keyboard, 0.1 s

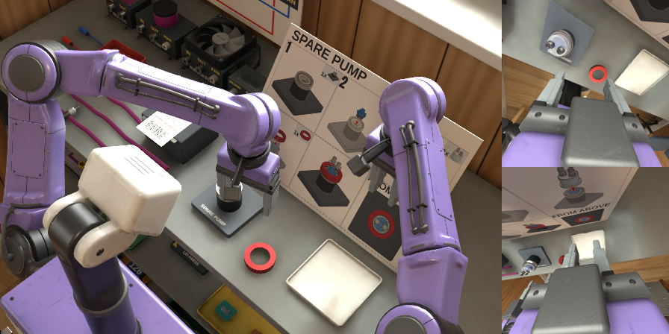R 242 884 631, 0 100 0, 72 0 -70, 30. L 9 946 656, 0 100 0, 89 1 -46, 76. Base. Camera 1076, 1 79 61, 100 -2 0

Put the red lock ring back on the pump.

L> d5 f16 s10
